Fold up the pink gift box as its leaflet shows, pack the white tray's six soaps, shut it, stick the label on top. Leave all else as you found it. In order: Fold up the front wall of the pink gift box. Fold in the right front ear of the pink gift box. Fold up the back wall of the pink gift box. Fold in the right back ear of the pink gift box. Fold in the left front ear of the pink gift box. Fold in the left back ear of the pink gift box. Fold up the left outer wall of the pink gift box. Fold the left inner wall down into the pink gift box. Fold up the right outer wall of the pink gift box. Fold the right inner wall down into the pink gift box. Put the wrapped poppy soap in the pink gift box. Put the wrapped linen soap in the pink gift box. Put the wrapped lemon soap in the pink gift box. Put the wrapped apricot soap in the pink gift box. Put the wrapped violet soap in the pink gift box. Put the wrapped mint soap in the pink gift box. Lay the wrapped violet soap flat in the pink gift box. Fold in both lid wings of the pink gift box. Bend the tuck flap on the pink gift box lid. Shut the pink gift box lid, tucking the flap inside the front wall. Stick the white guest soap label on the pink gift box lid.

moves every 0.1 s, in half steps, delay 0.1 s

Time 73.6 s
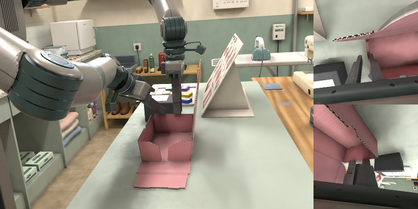C517 R500584502555566552431500573000e452530384 L513585503500600499484499401021e495480576

R500514496 L500504500
R500498500 L500482500
R500478500e521470511 L500476500
R497460490e520462498 L493476497502504499503
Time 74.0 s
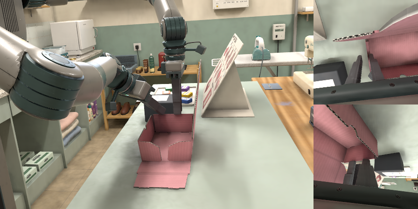C517 R501584502554567551432499573000e453528384 L513585503500600500484500401022e495479576

R481452448e499458452 L464472491497524499500e500480500
R466456399495498499500e475454403 L437470480495550499504
R461468360481484495500e471420380 L433474461490580499500
R465478351464466491500e483376385 L445490447489602497505
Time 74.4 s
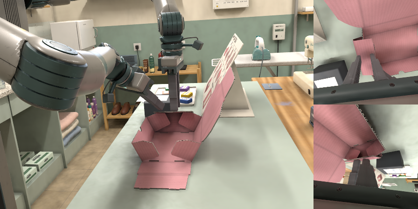C517 R499577495554569549432501573000e453523377 L509581501500600498472498404028e494476577

R475488357445442486500e502332413 L465512444486612497500
R484496363431424485500e514306445 L477532453485616495504
R486500367424412485500e519286473 L486548469483616491500
R487504366423404488500e517282501 L495570487484616489504
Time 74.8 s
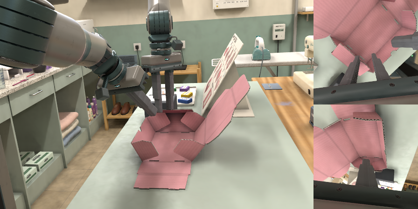C517 R494574470546577543415524547000e451499360 L501580492499600491420494440036e495476574

R493508367429402494500e514290527 L500582500486604488500
R498510371436402498500e513306553 L503584505487590489500
R501512385445410502500e516336574 L501572506490564492500
R508516400455422503500e518368585 L500578504
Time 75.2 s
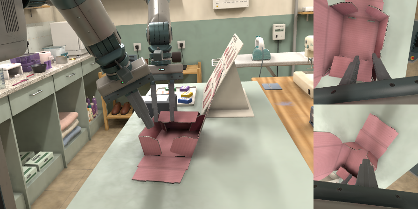C517 R491576447530591529409537481000e453464362 L501588490499599483400499500038e495480575

R517520411464432505500e517406579 L503586501499514505500
R510506497501500502500e500500500 L510506497501500502500
L511506498500500500500
L510506497498500501503
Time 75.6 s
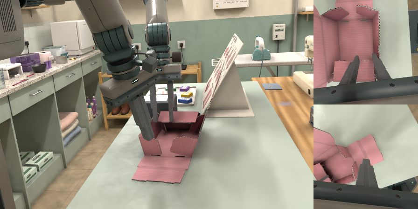C517 R491578434520596520423528442000e455448372 L501588490500598482401503515039e495480575

L499508498498500501503
L493508504498498501503
R493496504499500498530
R508500514498518508500e513518513 L495510503500500500497
